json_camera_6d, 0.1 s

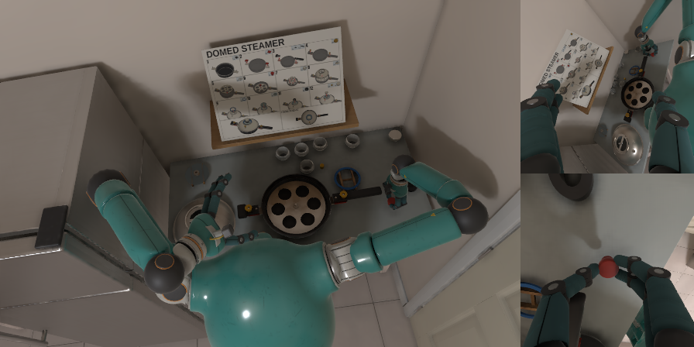R 494 99 1379, 13 53 83, 38 75 -54, 18, tips 0 -18 144, 12 17 146, -12 17 146. L -51 78 838, 53 -44 73, 45 87 21, 126, tips 0 75 145, 12 -74 147, -12 -74 147. Base. Camera 2178, -12 -52 -85
{"right": {"position": [0.494, 0.099, 1.379], "rotation": [0.917, -0.387, 0.103, 0.378, 0.751, -0.541], "gripper": 0.018, "thumb": [0.000, -0.018, 0.144], "index": [0.012, 0.017, 0.146], "middle": [-0.012, 0.017, 0.146]}, "left": {"position": [-0.051, 0.078, 0.838], "rotation": [0.724, -0.215, -0.655, 0.446, 0.871, 0.206], "gripper": 0.126, "thumb": [0.000, 0.075, 0.145], "index": [0.012, -0.074, 0.147], "middle": [-0.012, -0.074, 0.147]}, "base": [0.000, 0.000, 0.000]}

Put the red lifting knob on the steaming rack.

{"right": {"position": [0.486, 0.075, 1.341], "rotation": [0.782, -0.574, 0.242, 0.608, 0.619, -0.496], "gripper": 0.004, "thumb": [0.000, 0.009, 0.130], "index": [0.012, -0.006, 0.136], "middle": [-0.012, -0.005, 0.137]}, "left": {"position": [-0.051, 0.078, 0.838], "rotation": [0.724, -0.215, -0.656, 0.446, 0.871, 0.206], "gripper": 0.126, "thumb": [0.000, 0.075, 0.145], "index": [0.012, -0.074, 0.147], "middle": [-0.012, -0.074, 0.147]}, "base": [0.000, 0.000, 0.000]}
